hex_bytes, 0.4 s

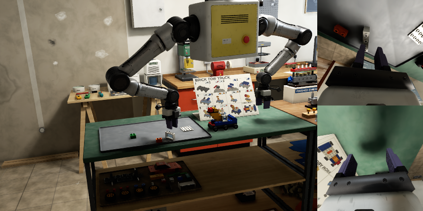R 634 514 1786, 0 100 0, 22 0 -97, 76. L 45 535 1542, 0 100 -1, 80 0 60, 27. Camera 1436, -1 26 97, 100 6 0

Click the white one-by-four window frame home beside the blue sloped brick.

8008008008008008002FC8267728827FF7FE73BB65
